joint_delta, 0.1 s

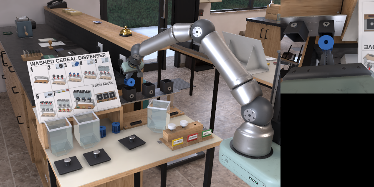R joints 76 40 10 78 -42 32 47, 242 -711 268, -4 -63 -78, 100 3 -8, 1. Torso joints 483. Base. Camera 922 714 809, -43 -82 -38, -88 47 0

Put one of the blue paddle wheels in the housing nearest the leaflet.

R493506485494491482518499 B500500500
